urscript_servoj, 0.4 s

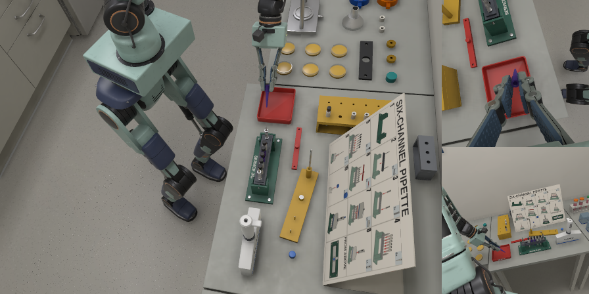R joints -42 36 3 122 -45 44 151, 371 151 109, 19 -46 -87, -93 -37 0, 12. Torso joints 380. Base. Camera 808 -535 1079, -38 37 -85, 83 55 -13
servoj([-0.7296, 0.6367, 0.0473, 2.1280, -0.7852, 0.7614, 2.6430])
rq_move(233)
set_torso([0.380])
set_base([0.000, 0.000, 0.0000])

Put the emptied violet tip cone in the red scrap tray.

servoj([-0.7174, 0.6648, 0.0538, 2.1262, -0.8112, 0.7418, 2.6690])
rq_move(240)
set_torso([0.382])
